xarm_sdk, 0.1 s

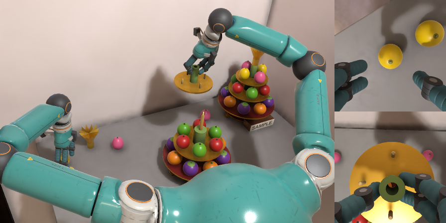R 568 -80 355, 37 10 -92, 26 -97 0, 17, tips 0 -17 144, 12 18 146, -12 16 146. L 491 383 92, 0 0 -100, 93 -37 0, 55, tips 0 36 145, 12 -35 146, -12 -35 146. Base. Camera -392 331 967, 75 -25 -61, -27 -96 6
right.set_servo_cartesian([568.1, -79.7, 354.5, 179.9, -22.8, 15.1])
right.set_gripper_position(113)
right.move_thumb(0.0, -16.7, 144.5)
right.move_index(11.5, 18.0, 146.3)
right.move_middle(-11.5, 16.4, 145.6)
left.set_servo_cartesian([490.9, 383.3, 92.4, -180.0, 0.3, 68.2])
left.set_gripper_position(368)
left.move_thumb(0.0, 36.3, 145.2)
left.move_index(11.5, -35.5, 146.4)
left.move_middle(-11.5, -35.2, 146.4)
base.move(0.0, 0.0, 0.0)

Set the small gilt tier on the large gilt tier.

right.set_servo_cartesian([568.0, -79.8, 354.7, 179.9, -22.8, 15.1])
right.set_gripper_position(14)
right.move_thumb(0.0, 11.3, 129.5)
right.move_index(11.5, -6.5, 134.7)
right.move_middle(-11.5, -5.0, 135.9)
left.set_servo_cartesian([492.9, 387.3, 90.4, -180.0, 0.1, 68.1])
left.set_gripper_position(369)
left.move_thumb(0.0, 35.9, 145.3)
left.move_index(11.5, -35.1, 146.4)
left.move_middle(-11.5, -34.9, 146.5)
